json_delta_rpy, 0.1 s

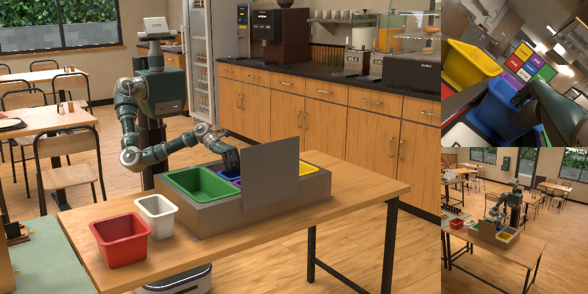R 618 70 115, 49 6 -87, 86 15 49, 0, tips 15 36 124, 22 51 125, 4 51 124, -12 48 121, -28 50 110. Base. Camera 2056 -808 756, -83 47 -31, 50 86 -4

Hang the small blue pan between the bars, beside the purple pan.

{"arm": {"position": {"x": 0.3, "y": 0.2, "z": -0.4}}}
